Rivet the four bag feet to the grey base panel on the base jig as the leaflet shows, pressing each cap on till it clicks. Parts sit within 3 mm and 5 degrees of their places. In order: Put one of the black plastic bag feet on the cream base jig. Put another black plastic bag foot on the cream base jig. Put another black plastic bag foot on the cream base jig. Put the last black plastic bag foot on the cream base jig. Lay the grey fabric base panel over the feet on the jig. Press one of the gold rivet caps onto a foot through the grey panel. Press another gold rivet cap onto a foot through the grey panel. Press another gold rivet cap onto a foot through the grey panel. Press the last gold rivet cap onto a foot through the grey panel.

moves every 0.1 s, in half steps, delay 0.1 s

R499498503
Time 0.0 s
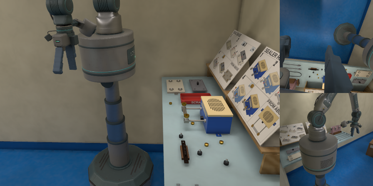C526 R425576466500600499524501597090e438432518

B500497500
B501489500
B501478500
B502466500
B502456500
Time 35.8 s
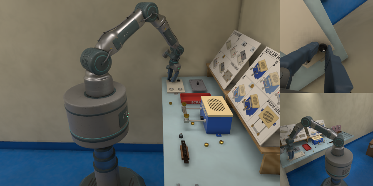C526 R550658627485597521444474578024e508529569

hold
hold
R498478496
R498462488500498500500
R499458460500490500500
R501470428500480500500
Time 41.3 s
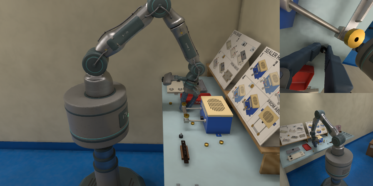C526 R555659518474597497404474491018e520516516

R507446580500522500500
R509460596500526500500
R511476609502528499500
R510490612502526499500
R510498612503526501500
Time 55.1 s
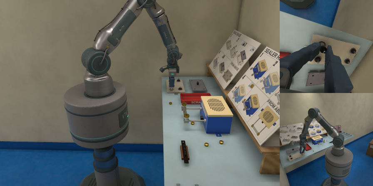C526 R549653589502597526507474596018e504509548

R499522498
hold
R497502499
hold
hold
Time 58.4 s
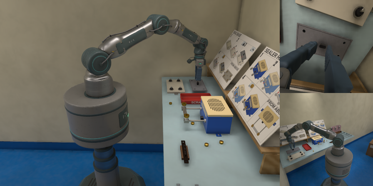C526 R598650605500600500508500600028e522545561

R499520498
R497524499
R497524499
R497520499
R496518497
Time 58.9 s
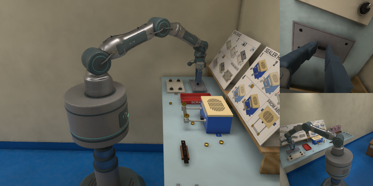C526 R598655605500600500507500600028e524549561

hold
R497502499
hold
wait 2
R496498497500500500472
hold
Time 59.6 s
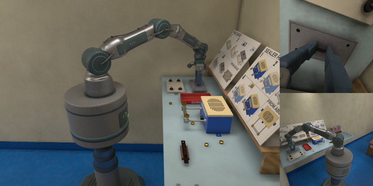C526 R598658605500600500507500600028e524551562

hold
hold
hold
hold
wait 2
R497478499
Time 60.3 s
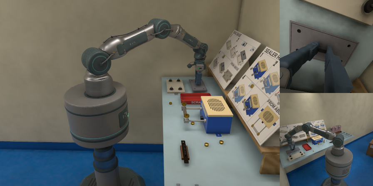C526 R598658605500600500507500600022e524551562

R493460499
R473446500
R449446502
R419456504
R401472504
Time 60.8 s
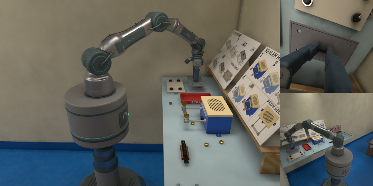C526 R594650605500600500507500600022e521541561

R395488505
R402494506
R412498505
R427498502
R445500502
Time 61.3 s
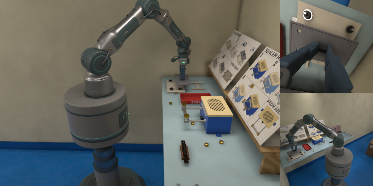C526 R568647607500600500507500600022e509524562

R463502499
R479504499
hold
hold
hold
R491496500
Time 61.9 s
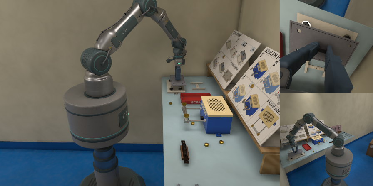C526 R562648607500600500507500600022e505521563

R483498502
R477500503502500499500
R479500502
R487504500
R493508499
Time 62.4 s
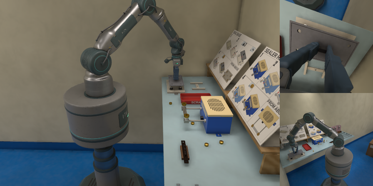C526 R559649608500600500507500600022e504519563

R497512499
R499512498
R499510498
R499510498
R497510499
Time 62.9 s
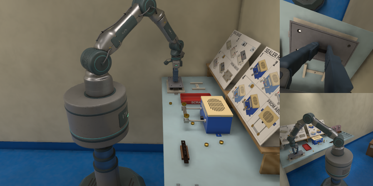C526 R558652608500600500507500600022e505521564

R497512499
hold
hold
hold
hold
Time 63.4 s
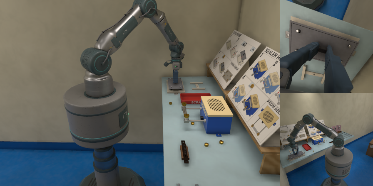C526 R558655608500600501507499600022e505522565

hold
R497498499499500498510
R497498499499500498506
hold
hold
hold
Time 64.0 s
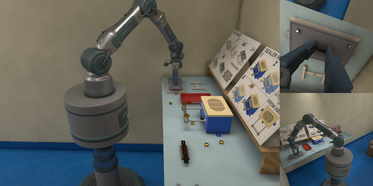C526 R558655608501600500507500600032e505522565

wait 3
R495480498
R487464500
R459462508503500501500
R428478517504500500500
R402492524504500500500
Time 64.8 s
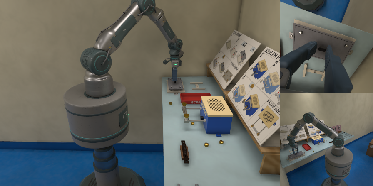C526 R555650608501600501507499600029e502518564

R391496525506500499500
R387496516506500499500
R388496501507500501500
R396498473507500501500
R408498444507500501500
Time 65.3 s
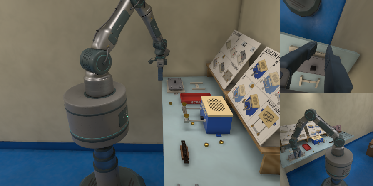C526 R532649613502600505507495600029e489509566

R429498415507500501500
R450496400507500501500
R468498390505500502500
R481500388505500502500
R497502389505500502500
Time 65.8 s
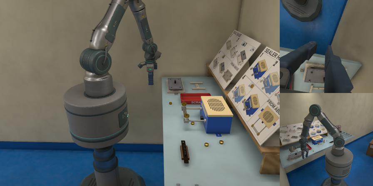C526 R514649593502599512507488599029e483499555

R513504390505500502500
R533506393504500500500
R546508397506500499500
R560510406506500499500
R568510413504500500500
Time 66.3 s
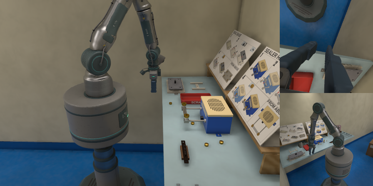C526 R518650568501599517507483598029e491496540

R572510422504500498500
R570510426504500498500
R559508436504500498500
R549506447
R534512465502500499500
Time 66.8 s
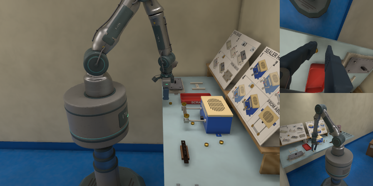C526 R536653546501597522507478597029e502501525

R519518479
R507514492
R501504497
hold
hold
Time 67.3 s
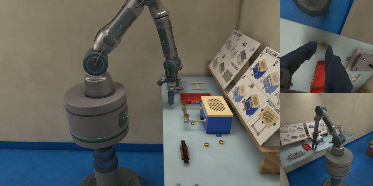C526 R542656541501597523507477597029e507504522

R499504507500500500491
R501510515
R502520512
R500526504
R499530498
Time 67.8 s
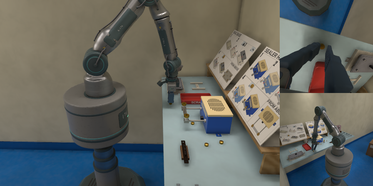C526 R542658544501597523507477597020e509506523

R498526496
R496514497
hold
hold
R497502499500500500490
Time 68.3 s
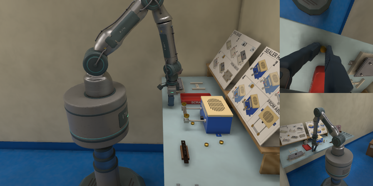C526 R542663543502597523507477597019e513510524

R497502499500500500490
R497502499500500500490
hold
hold
hold
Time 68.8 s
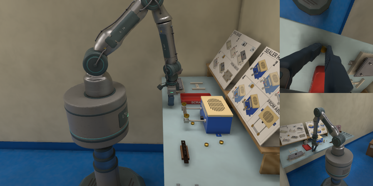C526 R542663543502597523507477597016e513510524

R496484502500500500504
R497466506
R499450530502500499500
R504446556
R511448582
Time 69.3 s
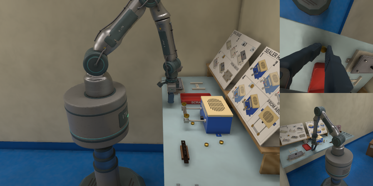C526 R542658545502597523507477597016e509506525

R513452595
R513456604503500501500
R514460605
R515470607
R514480610504500500500
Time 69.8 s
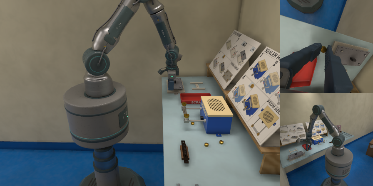C526 R546647569502597524507476597016e500502536

R515490612
R515494612
R515496612
R515496612504500498500
R514496605
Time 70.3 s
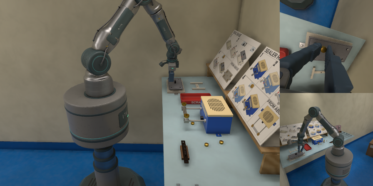C526 R549645595502597525507475597016e499506550

R513496599
R511496587
R508498572
R504506547
R503514528
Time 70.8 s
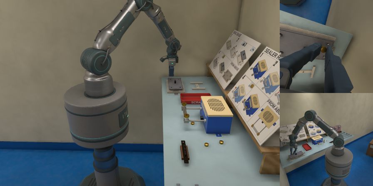C526 R553645621502597526507474596016e500514561

R501512511
R499504503503500501500
hold
hold
hold
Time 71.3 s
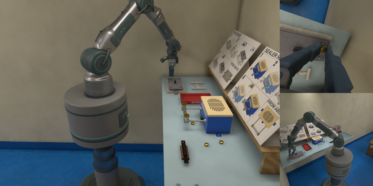C526 R553647625502596527507473596016e501517564

R495506503
R493516508
R493526508
R497526504
R497522499
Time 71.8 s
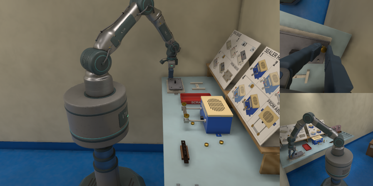C526 R552650626501596527507473596016e501519565

R499514498
hold
hold
hold
R496502497
R496508497
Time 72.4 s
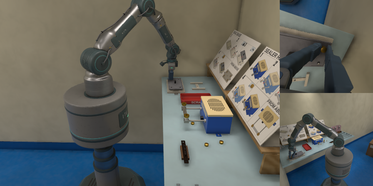C526 R553654626502596527507473596016e503521567

R497514499
R497512499
R497518499
R497522499
R496524497
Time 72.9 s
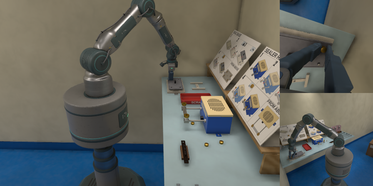C526 R553655626502596527507473596016e503522567

R496520497
R496506497
R496494497
R496490497
hold
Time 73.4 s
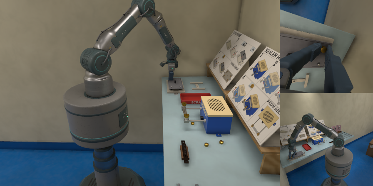C526 R553655627502596527507473596016e503522567

hold
hold
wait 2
R497496499499500498510
R497496499499500498507
hold
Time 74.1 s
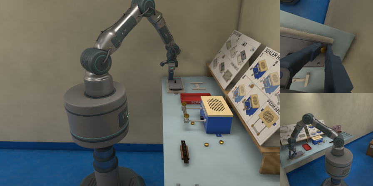C526 R553655626502596527507473596016e503521567

R496498497
hold
hold
hold
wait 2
R499478494
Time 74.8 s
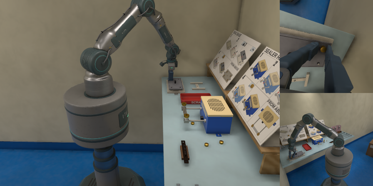C526 R552655626502596527507473596023e503521567

R500460487
R506450459
R509456430
R516460404
R517460392
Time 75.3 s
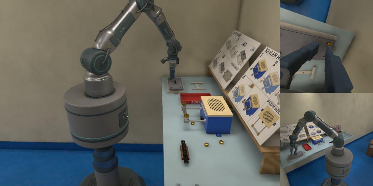C526 R554646617502596527507473596023e501515561

R516460388
R516460388
R518462387
R518464387
R518466387
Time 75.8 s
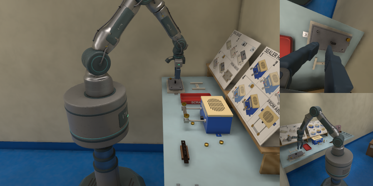C526 R559637589502596527507473596023e500505544

R520470386
R519474384
R519476384
R519478384496500502500
R521482383
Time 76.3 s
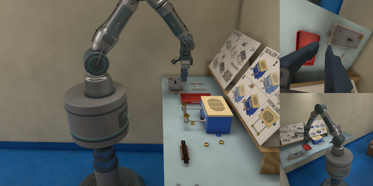C526 R564631564502596527507473596023e500499529

R520486382
R520490382
R518492383
R518496383497500499500
R520496382
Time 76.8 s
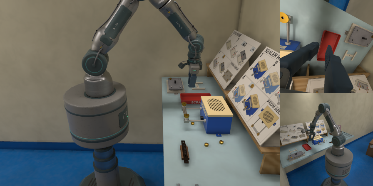C526 R571628532502597526507474596023e501499515

R520498382
R518498383
R519498384
R519498384
R521500383
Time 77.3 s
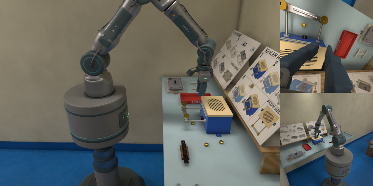C526 R576628502502597526507474596023e504502501

R521498383
R519498384
R519498384497500499500
R519498384
R521498383
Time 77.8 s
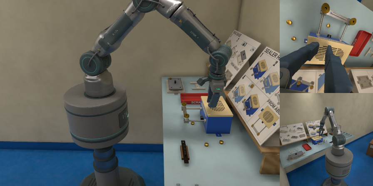C526 R582628473502597525507475597023e508508487

R519502384
R519522393
R516548409497500499500
R510576441
R504592473
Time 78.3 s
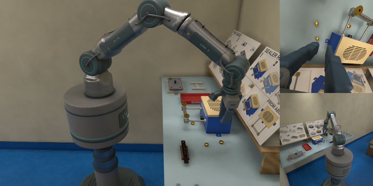C526 R587634446502597525507475597023e513521472

R500590496
R499578503
R499558503
R499542503
R498522501
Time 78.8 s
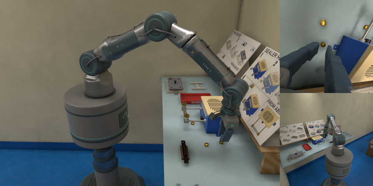C526 R587654444502597524507476597023e519534467

hold
hold
R499496503498500501500
hold
hold
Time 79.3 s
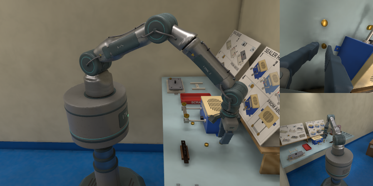C526 R587656444502597524507476597023e520535467

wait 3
R498496505
hold
hold
R499498503
hold
hold
R498502510500500500497
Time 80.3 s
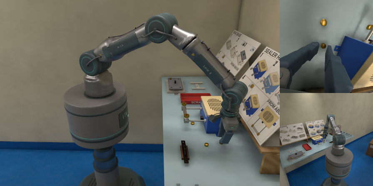C526 R587656445502597523507477597023e520535467

R498510514
R500520513
R499528507
R498530501
R497524499
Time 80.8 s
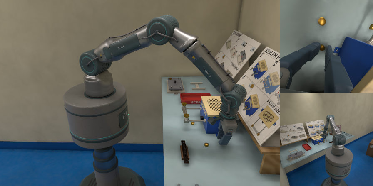C526 R588660447501597524507476597020e521537467

R498512501
hold
R499502503
hold
hold
R499502503500500500492
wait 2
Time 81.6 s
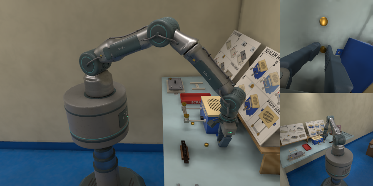C526 R587663446502597523507477597019e522539467

hold
hold
R499502503500500500494
hold
hold
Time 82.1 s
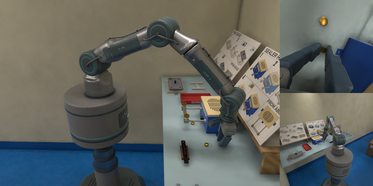C526 R587663446502597523507477597016e522539467

R499484503
R499462503
R499430503
R496410505
R497394506
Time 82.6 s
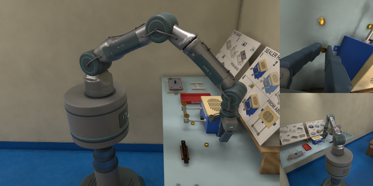C526 R588655446502597523507477597016e520535468

R496388513
R495398539503500501500
R492418567
R489450596
R488476612
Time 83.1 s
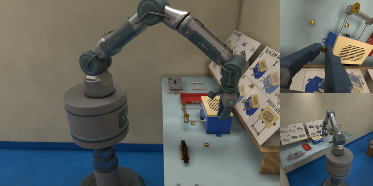C526 R586631455502597524507476597016e513519475

R486494617
R488498616
R488496616
R486496617
R486496617502500499500
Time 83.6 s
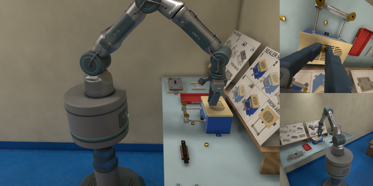C526 R584630484502597524507476597016e510510489

R486498617
R486498617
R485498616
R485496616
R487496615
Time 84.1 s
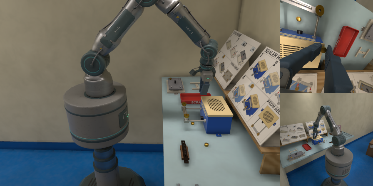C526 R580630513502597524508476597016e508504504

R487496615
R487498615
R487500615503500501500
R487502615
R486506613
